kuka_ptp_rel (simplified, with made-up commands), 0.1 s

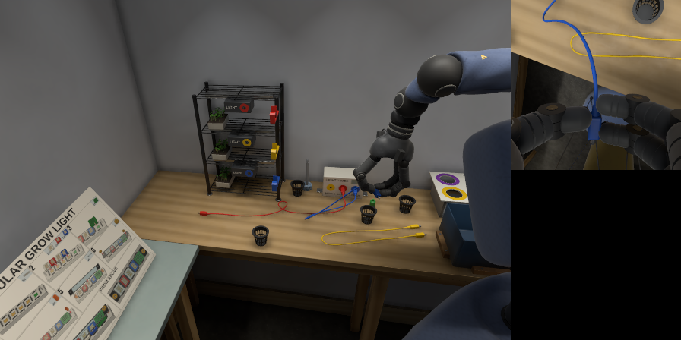R joints 142 53 -118 132 -67 34 -81, 544 -215 234, 1 22 -98, -30 -93 -21, 5, tips 0 -16 158, 15 9 160, -15 14 160. Torso joints 577. Base. Camera -54 334 820, 79 -27 -55, -35 -94 -5

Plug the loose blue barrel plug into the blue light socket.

PTP_REL {A1 -0.10, A2 -0.16, A3 0.78, A4 -0.06, A5 0.86, A6 -1.38, A7 6.66}
GRIP(0.0)
SET_torso({t1 1.4})
